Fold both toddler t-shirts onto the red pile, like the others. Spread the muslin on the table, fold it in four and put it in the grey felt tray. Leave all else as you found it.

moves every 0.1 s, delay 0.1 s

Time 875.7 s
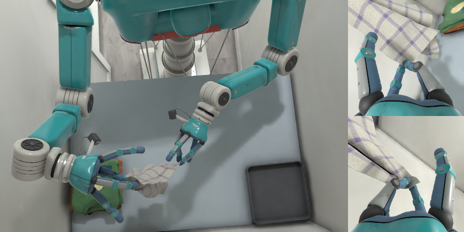C583 R475658231595518473512403478000t500504621i575500622m500510627r416500618e425708286 L505709242454517413422539549000t500499622i575500622m500493628r425500622e588724324

R498507491498510502500 L517494489498497490500
R498508491498510502500 L517495489498497490500
R498507491499509501500 L517494489498496490500
R499507491499509501500 L516494489498496490500
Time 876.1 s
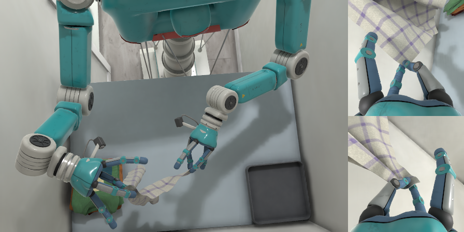C583 R474662226589520460511403478000t500504621i575500622m500510627r416500618e424711289 L513708237461521410427552544000t500499622i575500622m500493628r425500622e593719320

R500508491498509502500 L515493489498496490500
R500508491498509502500 L515493489498497490500
R500508492499509502500 L514493489498497489500
R501508492499509501500 L514493489498496490500e506485490
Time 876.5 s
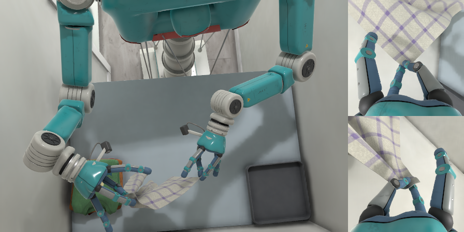C583 R474665222584520449511403479000t500504621i575500622m500510627r416500618e425714290 L519706232469523408432563539000t500498622i575500622m500493628r425500622e595715317

R502509491499509501500 L513492488498496490500
R502510491499509502500 L514492488498497490500
R502510492498510502500 L513492489498497490500
R502510492498510502500 L513491488498496490500
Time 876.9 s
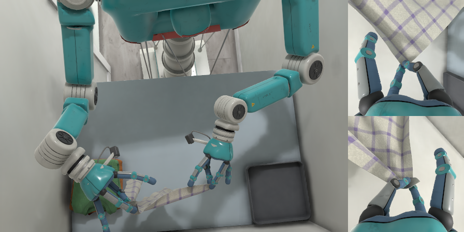C583 R475670216574521437510403479000t500504621i575500622m500510627r416500618e427718293 L526703226478525406442575533000t500498622i575500622m500493628r425500622e598708312

R502511492499509502500e511509507 L512490488498496490500
R503512492499509501500 L512489488498497490500
R504512492499509501500 L512489488499497490500
R504512492499509502500 L511489488499497490500
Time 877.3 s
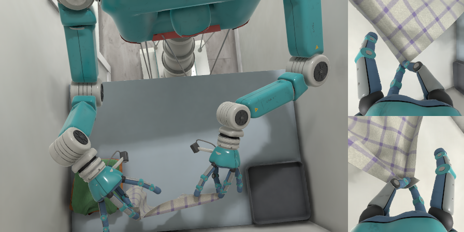C583 R476676212564521426509403480000t500504621i575500622m500510627r416500618e431721296 L532699220487525404453583528000t500498622i575500622m500493628r425500622e598702308

R503513492498509502500 L510488488498497490500
R504513492498509502500 L511488488498496489500
R505513492499509502500 L511488488498496489500
R505514492499509501500 L510488488498497490500e499484492
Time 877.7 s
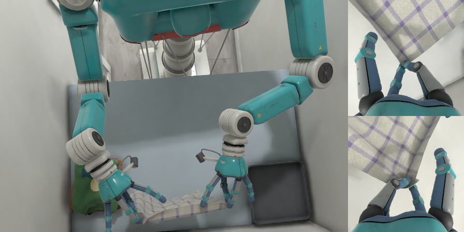C583 R477682208553521418509402481000t500504621i575500622m500510627r416500618e436724299 L536694214496524403465591524000t500498622i575500622m500493628r425500622e598697305

R505514493499509501500 L509488488498497491500m500553440e499485493
R505511494499508501500 L507489490498497492500e498488494
R504508496499506501500 L505492493499498494500
R502505498499504501500 L503493495499499496500
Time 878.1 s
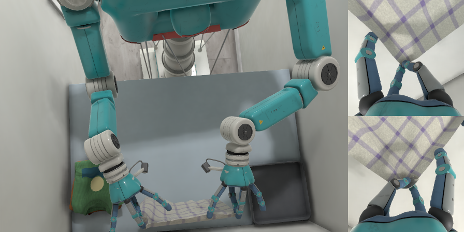C583 R479688204543521412508402481000t500504621i575500622m500510627r416500618e441726302 L540690209503521402476595520000t500498622i575500622m500493628r425500622e597691302

R501502500
L500498501
hold
hold
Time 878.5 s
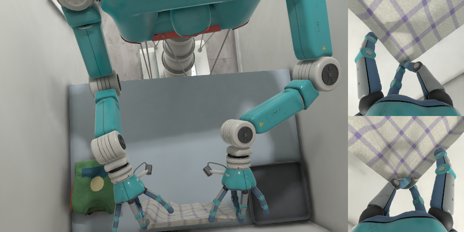C583 R480689204540521411508402481000t500504621i575500622m500510627r416500618e442727303 L541689208504521402479596519000t500498622i575500622m500493628r425500622e597690302

hold
hold
hold
R499497501
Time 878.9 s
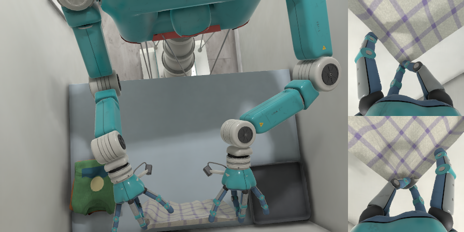C583 R480689204540521411509402481000t500504621i575500622m500510627r416500618e442727303 L541689208504521402478596519000t500498622i575500622m500493628r425500622e597690302

hold
hold
hold
hold
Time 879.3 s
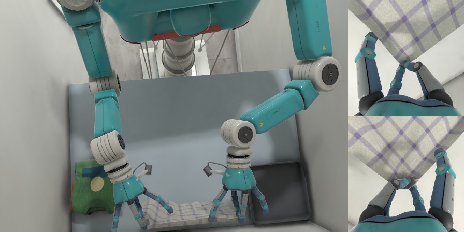C583 R479689204540521411509402481000t500504621i575500622m500510627r416500618e442727303 L541689208504521402478596519000t500498622i575500622m500493628r425500622e597690302

hold
hold
hold
hold
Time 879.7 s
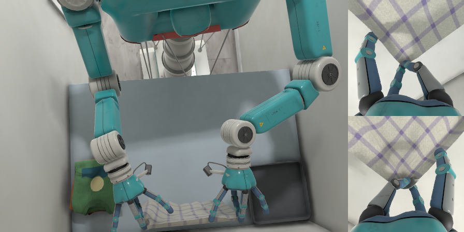C583 R479689204540521411509402481000t500504621i575500622m500510627r416500618e442727303 L541689208504521402478596519000t500498622i575500622m500493628r425500622e597690302

hold
hold
hold
hold
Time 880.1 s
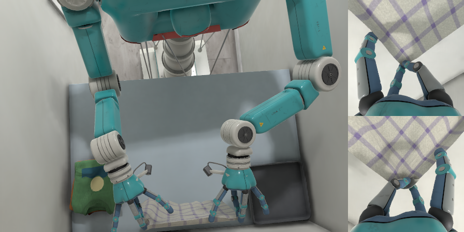C583 R479689204540521411509402481000t500504621i575500622m500510627r416500618e442727303 L541689208504521402478596519000t500498622i575500622m500493628r425500622e597690302

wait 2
Le494512503
L499498501e486526507
Le480532510
Le477531511
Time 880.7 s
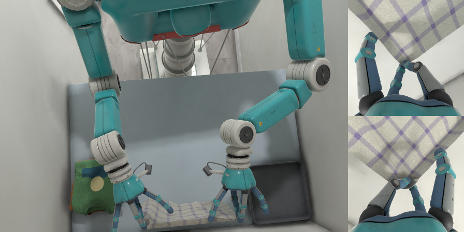C583 R479689204540521411509402481000t500504621i575500622m500510627r416500618e442727303 L541689208504521402478596520000t500498622i575500622m500493628r425500622e592699305

Le475529512
L499498502e472527512
Le470524512
Le468521512
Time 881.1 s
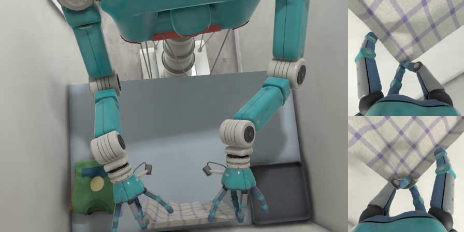C583 R479689204540521411509402481000t500504621i575500622m500510627r416500618e442727303 L541689208504521402478596520000t500498622i575500622m500493628r425500622e584708309

Le468517512
Le478510509
hold
hold
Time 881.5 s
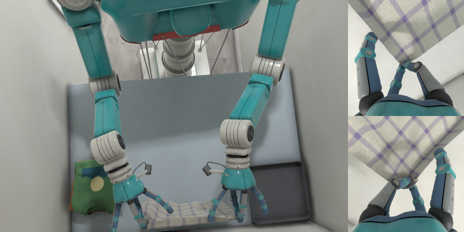C583 R479689204540521411508402481000t500504621i575500622m500510627r416500618e442727303 L541689208504521402478596519000t500498622i575500622m500493628r425500622e571715313

hold
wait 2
R500499501 L500499501
R500503501501500500500 L500503501501500499500
R501509502 L501509501502501497500
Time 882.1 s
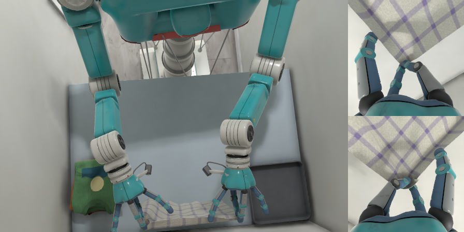C583 R479690204540521411509402481000t500504621i575500622m500510627r416500618e442727303 L541690208504521402479596520000t500498622i575500622m500493628r425500622e571716314

R502516503502500501500 L502516503503502496500
R503521504503500502500 L503521504504503495500
R503525506504500502500 L503524506504503494500
R503527508504500502500 L503526508504503494500
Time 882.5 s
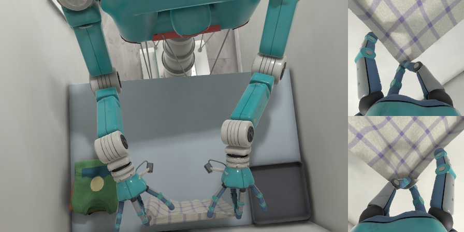C583 R480698205540525412510403477000t500504621i575500622m500510627r416500618e442729306 L542698209503525403486596525000t500498622i575500622m500493628r425500622e573717315

R503526509504500502500 L503526510505503494500
R504524510505501502500 L504525510505503493500
R504523511505501502500 L503523511505503494500
R504521513504500502500 L504521513505503495500
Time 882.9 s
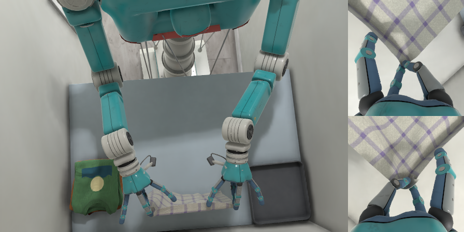C583 R482711209538533414513406470000t500504621i575500622m500510627r416500618e443733312 L543711213501533406497594533000t500498622i575500622m500493628r425500622e578722320

R503520516505500502500 L504519516505503497500
R504518520505500502500 L504518519505503499500
R505516523505500502500 L504516523505502500500
R504516525505500502500 L504515525505502500500
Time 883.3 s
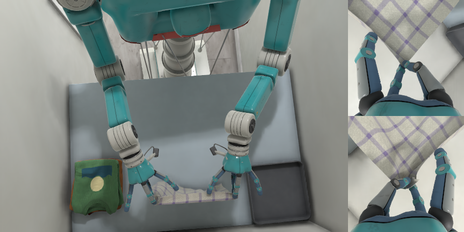C583 R484720217537540416516408463000t500504621i575500622m500510627r416500618e443737320 L545720221498540408501592540000t500498622i575500622m500493628r425500622e582727326

R504515526505500502500 L504516526506502500500
R503516526505500503500e505508522 L504516525506502500500e512510516
R503516524505500502500e505507522 L503516524505502500500
R503516523505500502500e503506521 L502517523505502499500
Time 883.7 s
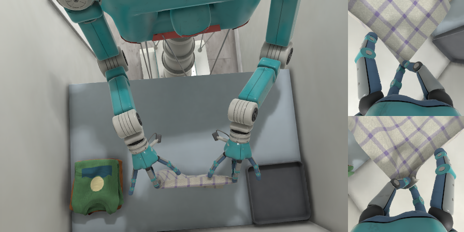C583 R485727227536547419519412457000t500504621i575500622m500510627r416500618e445740329 L547727232495547412502588547000t500498622i575500622m500493628r425500622e586732334

R502517523505500502500e501506520 L502518523506503499500
R502517523505500502500e501506520 L502517523506503499500
R503517523505499503500e501504520 L503517523505502499500
R502517523505499503500 L502517522505502500500
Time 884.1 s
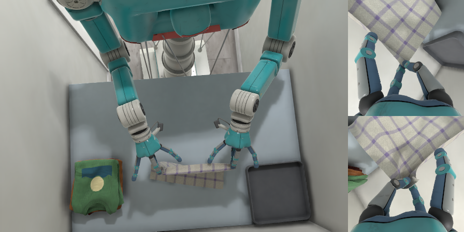C583 R486734236534553423521415451000t500504621i575500622m500510627r416500618e446742335 L547734241493554416505584553000t500498622i575500622m500493628r425500622e589734339

R501518523505500502500 L501517522506502500500
R501518522505500502500 L501517523506503499500
R501517522505500502500 L501517523505503499500
R501517523505500502500 L501518522505502500500
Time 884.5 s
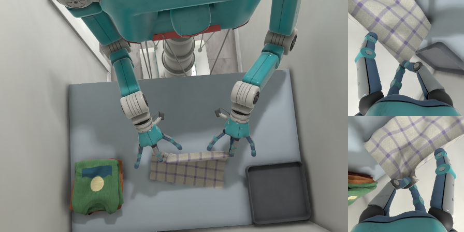C583 R487744247533561428525421444000t500504621i575500622m500510627r416500618e446743346 L548744252490561421509579560000t500498622i575500622m500493628r425500622e592737349

R500517524505500503500 L500517523506502500500
R500517523505500503500 L499517523506503499500
R499517522505500502500 L499517522505502499500
R499517523506500502500 L499517523505501499500
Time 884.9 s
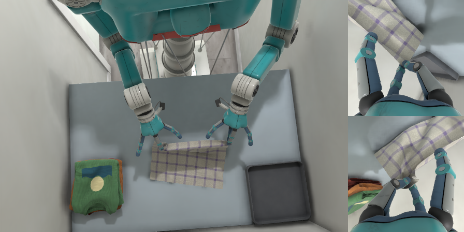C583 R487752257530567432528426439000t500504621i575500622m500510627r416500618e445744355 L548752261488567427511574566000t500498622i575500622m500493628r425500622e594739356

R498517523506500502500 L498517523506500499500
R498516523505500502500 L498516523506500499500
R498517523505500503500t500528472 L498516523506500499500
R499517524505500503500 L498517523506500499500
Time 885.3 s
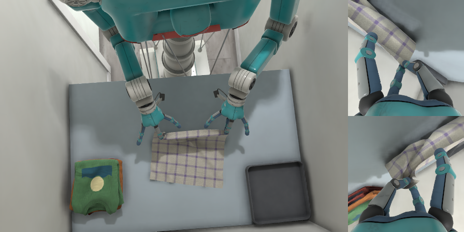C583 R486759265528573437530431434000t500505620i575500622m500510627r416500618e444743362 L547759270489573432512569572000t500498622i575500622m500493628r425500622e594740362

R499516524505500502500 L498516523505500499500
R498516523506500502500 L498516523505500499500
R498516523506500503500 L498516524506500499500
R498515524505500503500 L499515524506500499500e503501514
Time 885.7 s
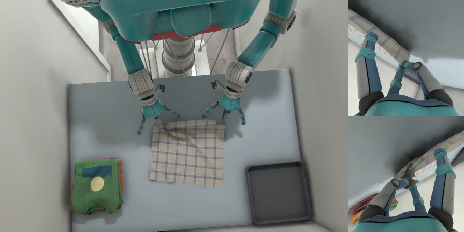C583 R485768277525579444532439428000t500505620i575500622m500510627r416500618e443742371 L546768282490579439513561578000t500498621i575500622m500493628r425500622e594742371

R499514525506500502500 L499514524507500499500
R499513525507500503500 L498514524507500499500
R499512523507500503500 L498512523507500499500
R499510520506500502500 L498510521506500499500
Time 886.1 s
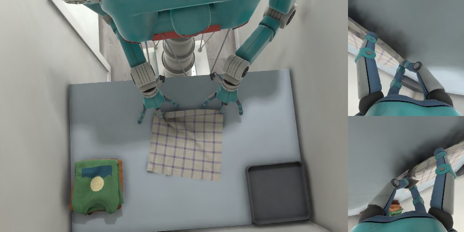C583 R485773286522584451535446423000t500505620i575500622m500510627r416500618e443741377 L545774291491584447514554583000t500498621i575500622m500493628r425500622e594742375

R499507516504500502500 L499507516505500499500t500471471
R499505511503500502500 L499505511504500499500
R499502505 L499502505
hold
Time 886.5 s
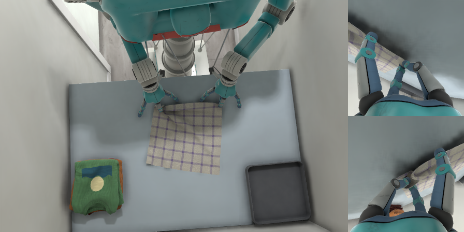C583 R484777292520588456536452420000t500505620i575500622m500510627r416500618e443740381 L545777297492588452515548586000t500498621i575500622m500493628r425500622e594742378

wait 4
R501500499 L500499499
hold
hold
hold
